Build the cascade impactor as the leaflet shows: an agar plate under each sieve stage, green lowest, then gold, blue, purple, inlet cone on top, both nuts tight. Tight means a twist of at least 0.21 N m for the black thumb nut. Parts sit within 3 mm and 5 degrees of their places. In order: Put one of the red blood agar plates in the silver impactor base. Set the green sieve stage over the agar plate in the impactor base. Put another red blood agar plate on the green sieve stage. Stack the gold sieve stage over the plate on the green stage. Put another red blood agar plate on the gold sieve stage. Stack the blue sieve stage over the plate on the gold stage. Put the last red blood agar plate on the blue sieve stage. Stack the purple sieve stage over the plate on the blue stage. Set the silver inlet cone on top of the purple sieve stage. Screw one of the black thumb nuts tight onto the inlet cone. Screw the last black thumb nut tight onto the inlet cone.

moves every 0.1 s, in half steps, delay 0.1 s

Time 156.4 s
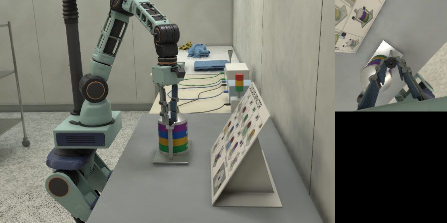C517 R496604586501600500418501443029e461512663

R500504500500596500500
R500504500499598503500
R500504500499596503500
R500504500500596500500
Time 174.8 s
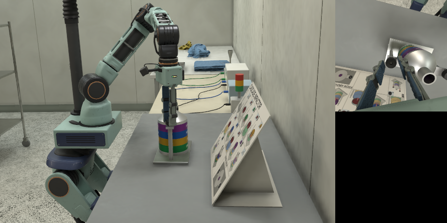C517 R496605586499600500445500583040e476522670

R502498499500394500500
R501498502500394500500
R500498500500396500500
R500500500501394502500
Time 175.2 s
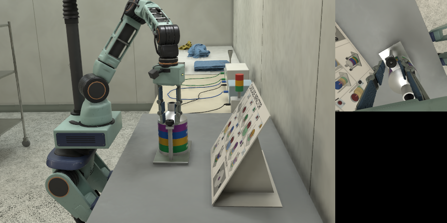C517 R496605586500600500404500528040e469517668

R500500500503394501500
R499500498502394499500
R500500500500394500500e467484479
R501500502500394500500e482492491
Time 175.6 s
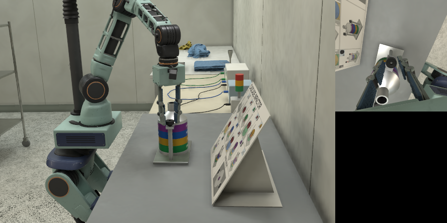C517 R496605586500600500419500441040e457510660

R500500500500394500500e496498497
R500500500502394499500e500500500
R500500500503394501500e499500498
R500500500501396502500e500500500
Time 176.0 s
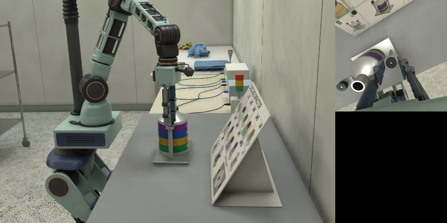C517 R496605586500600500486500401040e456509660

R500500500500394500500e501500502
R500500500500394500500e501500502
R500500500500394500500e500500500
R500500500500400500500e500500500
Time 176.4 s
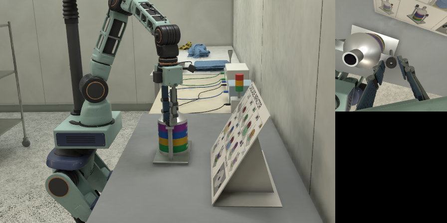C517 R496605586500600500553500415040e456509660

R500500500500438500500
R500500500500478500500
hold
hold
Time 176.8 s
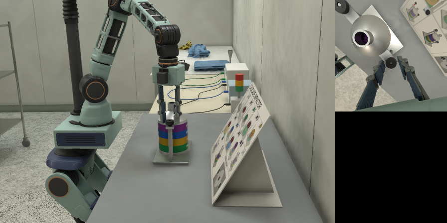C517 R496605586500600500586500449040e456509660

R500500500500502500485
R500500500500506500500
R500500500500528500500
R500500500500562500500
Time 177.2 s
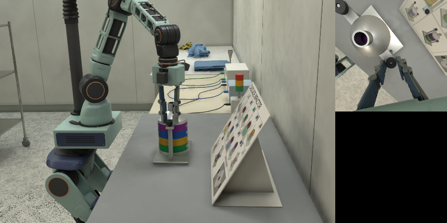C517 R496605586500600500584500446030e456509660

R500500500500586500500
R500500500498594501500
R500500500498596501494
R500500500500594500500
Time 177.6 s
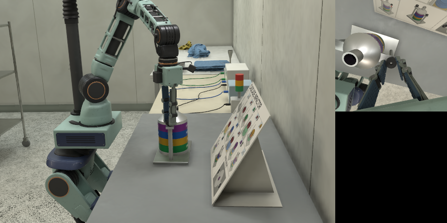C517 R496605586500600500527500404029e466514666

R500500500500594500500
R500500500498596501500
R500500500498594501500
R500500500498592501500
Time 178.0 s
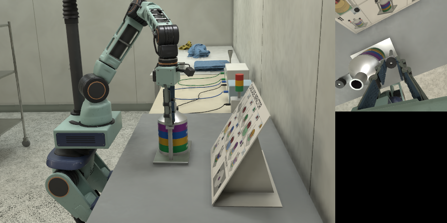C517 R496605586500600500465500406029e473520669

R500500500498594501500
R500500500500596500500
R500500500500594500500
R500500500498594501500
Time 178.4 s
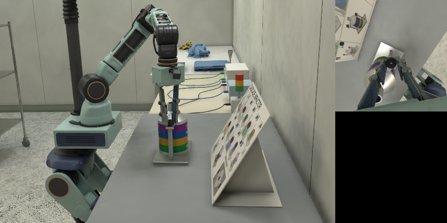C517 R496605586500600500408500460029e484530673

R500500500498594501500
R500500500498596501500
R500500500500594500500
R500500500500592500500
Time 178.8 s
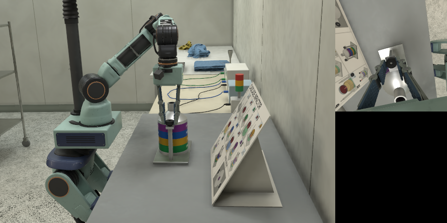C517 R496605586500600500405500530029e491538674

R500500500498594501500
R500500500498594501500
R500500500498594501500
R500500500498594501500
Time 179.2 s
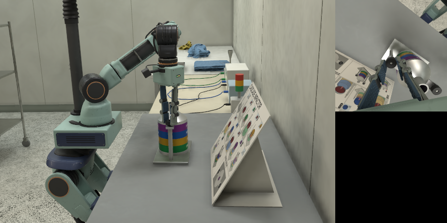C517 R496605586500600500447500585029e497546673

R500500500498594501500
R500500500497596499500
R500502500497594499500
R500502500498592501500
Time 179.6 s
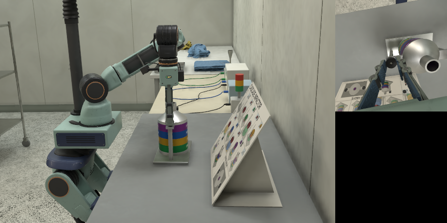C517 R496605586500600500516500599029e501554672

R500502500500594500500
R500502500500596500500
R499502498498594501500
R500500500498596501500
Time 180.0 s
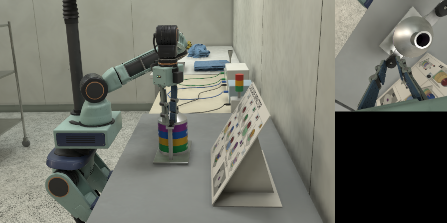C517 R496605586500600500576500565029e504560670

R499500498498596501500
R499500498498594501500
R499500498498578501500
R499500498500542500500
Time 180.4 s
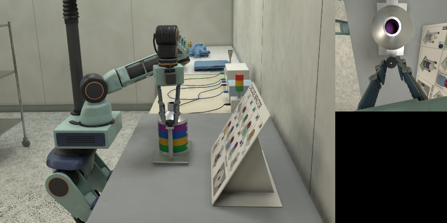C517 R496605586500600500600500503029e507566668

R499500498501512502500
hold
hold
R499502498498496501511
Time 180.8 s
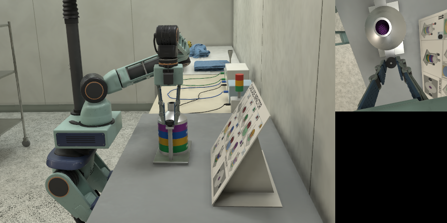C517 R496605586500600500600500497029e507566667

R499502498497486499500e494486510
R499502498500452500500e469428527
R501500502500416500500e446386535
R502498504500396500500
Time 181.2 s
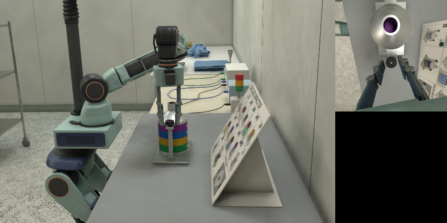C517 R496605586500600500595500531040e501553672

R501500502500394500500
R500500500500396500500
R498498501500398500500
R501498502500398500500e466454504
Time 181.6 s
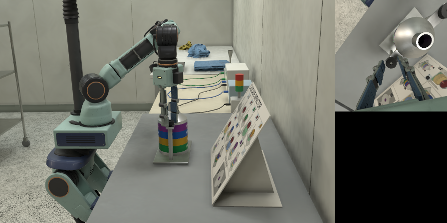C517 R496605586500600500544500590040e492539674

R503498501500396500500
R500500500500396500500
R500500500500394500500
R500498500500394500500
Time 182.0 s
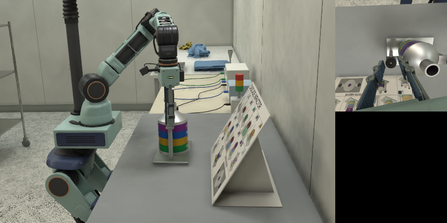C517 R496605586500600500468500595040e483529673

R500498500500394500500
R500498500500396500500e452460486
R500500500500396500500e462470488
R500500500500396500500
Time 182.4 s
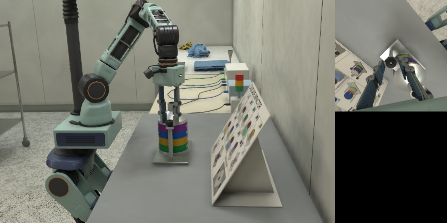C517 R496605586500600500410500543040e473520670

R501500502501396502500
R500498500500394500500
R500498500500396500500
R499500498500396500500
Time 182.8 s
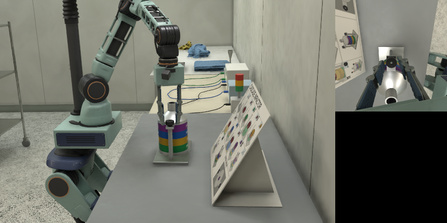C517 R496605586500600499406500465040e462512664

R500500500501398502500
R500500500501396502500e471486479
R500498500502396499500e489496492
R500500500502396499500e496498497
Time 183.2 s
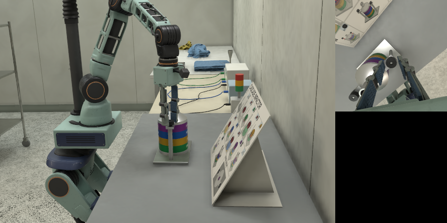C517 R496605586500600499450499414040e457509660

R501500502500398500500e500500500
R500500500500396500500e497500499
R500500500501394502500e500500500
R500500500501396502500e502500499
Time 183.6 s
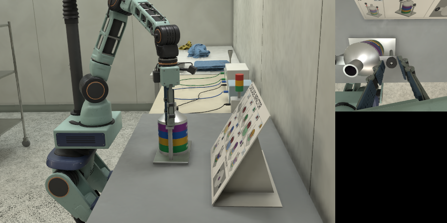C517 R496605586500600500535500406040e456509660

R500500500500404500500e504502503
R500500500500440500500
R500500500500478500500
hold
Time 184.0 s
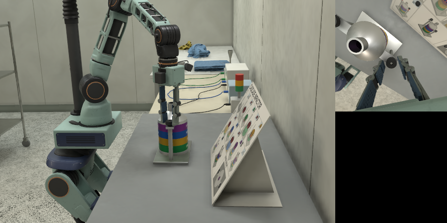C517 R496605586500600500574500432040e456509660

hold
R500500500500502500485
R500500500500504500500
R500500500500512500500
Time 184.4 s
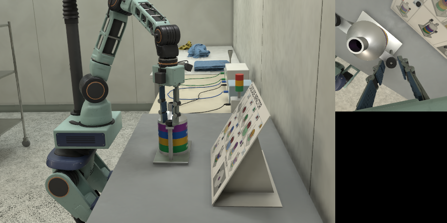C517 R496605586500600500573500431034e456509660

R500500500500544500500
R500500500500578500500
R500500500498592501500
R500500500498596501494
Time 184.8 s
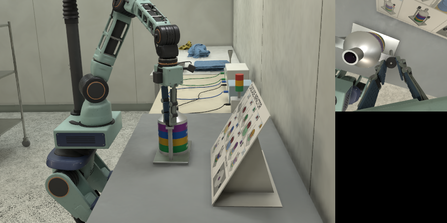C517 R496605586500600500539500408030e460511662

R500500500500594500500
R500500500500594500500
R500500500498594501500
R500500500498594501500
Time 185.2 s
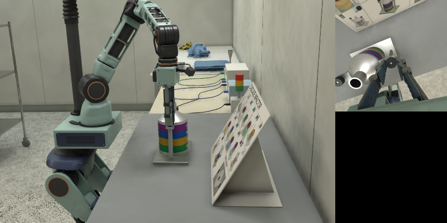C517 R496605586500600500470500405029e470517668

R498502501498596501500
R499502503500594500500
R499502503498596501500
R501502502498596501500
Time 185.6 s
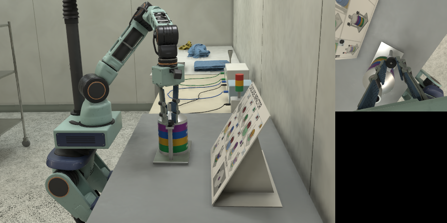C517 R496605586500600500414500448029e479525672

R501502502500594500500
R501502502500592500500
R501502502500596500500
R501502502500596500500
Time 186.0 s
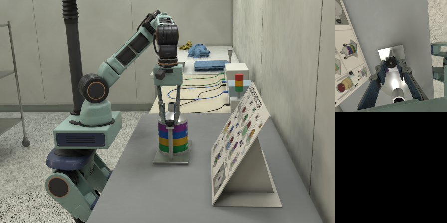C517 R496605586500600499404500527029e489536674

R500502500500594500500
R500502500498594501500
R500502500498594501500
R500502500497596499500
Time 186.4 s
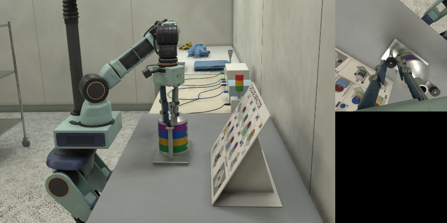C517 R496605586499600499445500583029e496544674

R500502500499594498500
R500502500500594500500
R497500499500594500500
R497500499498596501500
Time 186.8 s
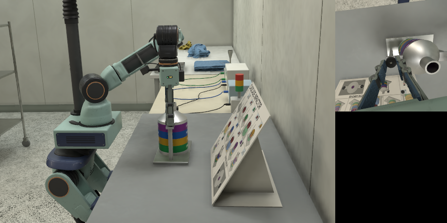C517 R496605586500600500512500599029e500552673

R497502499498576501500
R500500500500500500500
hold
hold
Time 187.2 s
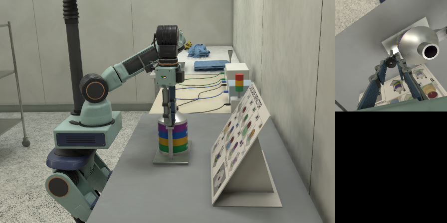C517 R496605586500600499530501595029e501553672

hold
hold
R500500500500502500490
R500500500500510500500e498496501
R500500500500522500500e491484505
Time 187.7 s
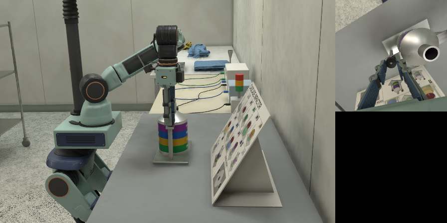C517 R496605586500600500533501595029e501552673

R500500500500528500500e487476505
R500500500500528500500e485476506
R500500500500520500500
R500500500500514500500e493490504
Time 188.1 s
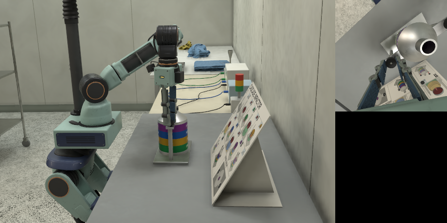C517 R496605586500600500548500587029e498548673

R500498500500512500500
R500498500500510500500e495490503
R500498500500510500500e493488504
R500498500499510498500e495492503
